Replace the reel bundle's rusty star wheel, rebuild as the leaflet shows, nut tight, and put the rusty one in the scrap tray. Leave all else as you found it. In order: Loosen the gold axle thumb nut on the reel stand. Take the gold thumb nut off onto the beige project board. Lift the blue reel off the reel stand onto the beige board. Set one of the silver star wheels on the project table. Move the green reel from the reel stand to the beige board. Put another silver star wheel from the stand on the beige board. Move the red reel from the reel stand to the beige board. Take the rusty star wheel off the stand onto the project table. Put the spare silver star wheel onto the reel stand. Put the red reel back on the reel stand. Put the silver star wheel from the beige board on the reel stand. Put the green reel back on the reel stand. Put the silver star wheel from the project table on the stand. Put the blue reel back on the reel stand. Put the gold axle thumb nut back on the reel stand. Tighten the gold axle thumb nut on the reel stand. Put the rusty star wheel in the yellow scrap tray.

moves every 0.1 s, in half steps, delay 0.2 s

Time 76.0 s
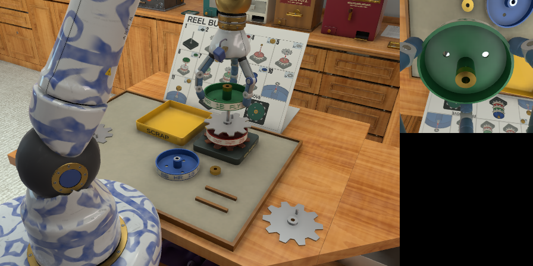C532 R516594442498600496433501574104t500439647i552529647m448530646e481502380

R484558413
R485562414
R486566418
R486572425
R489580440
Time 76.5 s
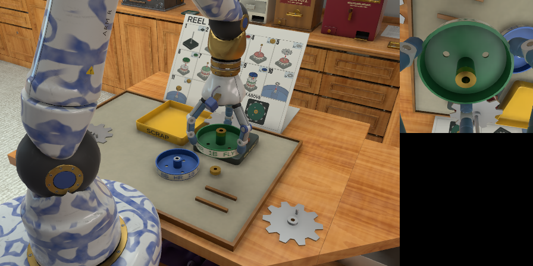C532 R513610418498600496433501574104t500439647i551530647m448530646e475498371

R492582456
R495572477
R497554490
R497536499
R500522500500500500500t500506500i490495500m510495500
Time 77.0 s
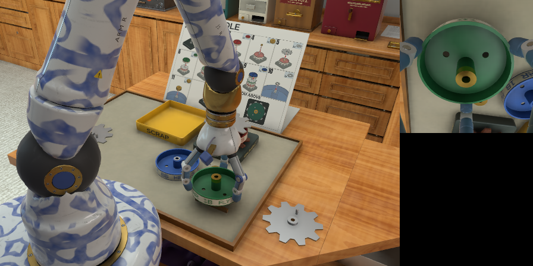C532 R510630406497600496433501574104t500439647i551530647m448530646e482501372

Rt500502500i497498500m503498500
Rt500499500i501500500m499500500
Rt500499500i501501500m499501500
Rt500498500i502501500m499501500
Rt500498500i502501500m498501500
Rt500494500i505503500m495503500
Ri506504500m494503500
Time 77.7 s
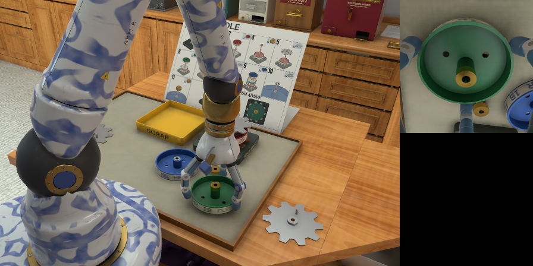C532 R510635406497600495433502574108t500437646i553531647m446531646e486503375

Ri505503500
hold
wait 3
R500498500
R500496500
hold
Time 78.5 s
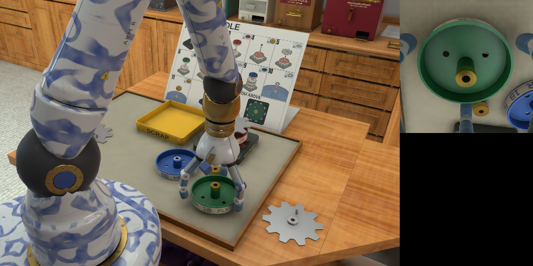C532 R510634406497600495433502574121t500431647i559534647m441534646e486503375

hold
hold
R500490500
R500476500
R500452500
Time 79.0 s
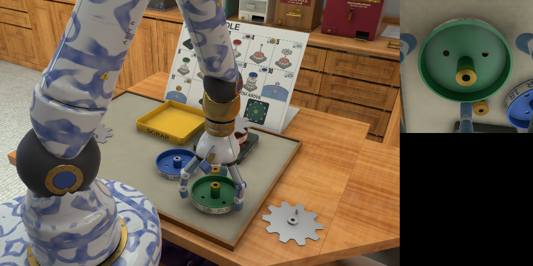C532 R510634406497600495433502574121t500431647i559534647m441534646e486503375

R502432499t500505500i498499500m504498500
R502410506t500507500i496498500m506497500
R504398518500498500500t500506500
R510402545500492500500i496498500
R517412572501488502500i496498500
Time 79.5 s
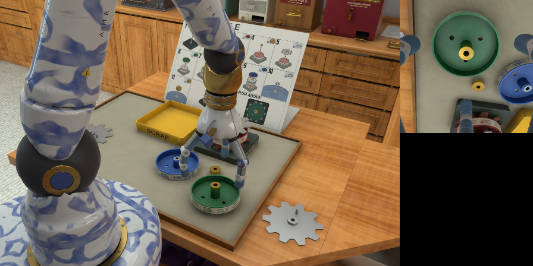C532 R511617407498600496433502574113t500437647i557533647m444532646e475497368

R524426593503484501500i497498500
R525438603504482499500t500499500m503498500
R525448610504482499500t500503501i493496501m508495501
R526456613504482499500t500501500i498499500m502499500
R527466615504480499500i501500500m499501500
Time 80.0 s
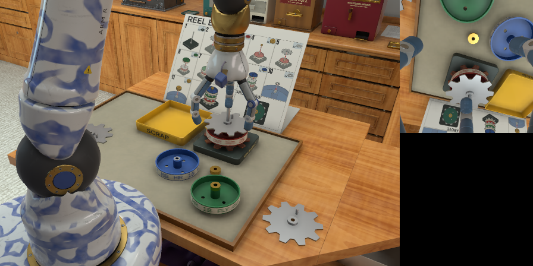C532 R516596429499600497424501565106t500438647i553531647m447530646e473497370

R524478612504480501500m496502500
R520502594504484499500
R516524570504488499500
R509534541
R504532518e518516511
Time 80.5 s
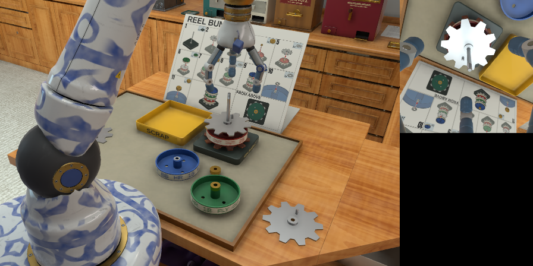C532 R521591456499600499415500552105t500439647i553530647m447530647e486506384

R502518506
R502506499
R500502500
hold
R500502500
